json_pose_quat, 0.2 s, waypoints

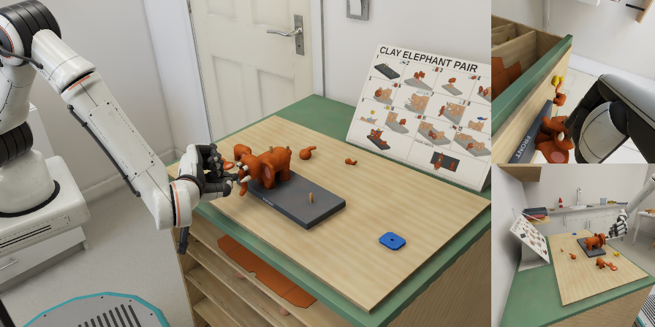R 513 -284 108, 92 14 -36, -14 99 3, 0, tips 29 63 114, 24 68 177, 9 62 106, -14 57 94, -31 55 84. Base. Camera 111 -1172 730, 38 77 -52, 86 -50 -11
{"arm": {"position": [0.513, -0.284, 0.108], "rotation": [0.563, -0.052, 0.823, 0.052], "gripper": 0.000, "thumb": [0.029, 0.063, 0.114], "index": [0.024, 0.068, 0.177], "middle": [0.009, 0.062, 0.106], "ring": [-0.014, 0.057, 0.094], "little": [-0.031, 0.055, 0.084]}, "base": [0.000, 0.000, 0.000]}

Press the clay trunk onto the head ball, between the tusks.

{"arm": {"position": [0.527, -0.282, 0.109], "ring": [-0.014, 0.057, 0.095]}}
